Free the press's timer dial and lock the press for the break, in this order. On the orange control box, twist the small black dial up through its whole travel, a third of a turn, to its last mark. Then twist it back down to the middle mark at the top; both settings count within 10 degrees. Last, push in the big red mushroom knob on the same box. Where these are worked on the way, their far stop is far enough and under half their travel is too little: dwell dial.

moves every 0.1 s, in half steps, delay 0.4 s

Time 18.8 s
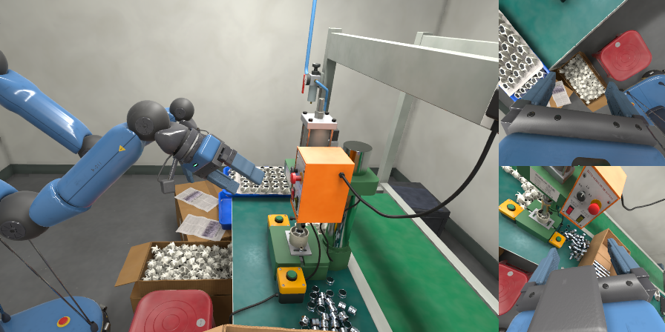C527 R499579383581558505548438439094e388592367 L461623471526597499430518431094e374601466

hold
hold
hold
hold
hold
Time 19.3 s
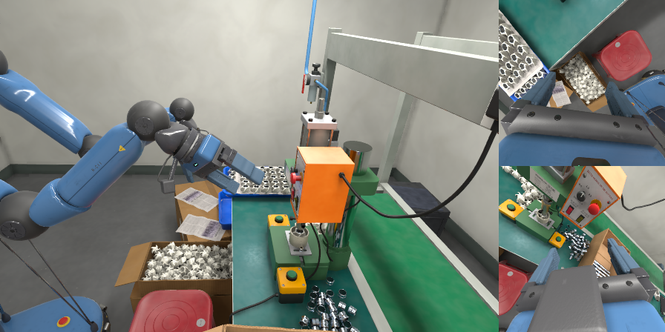C527 R499579383581558505548438439094e388592367 L461623471526597499430518431094e374601466

done
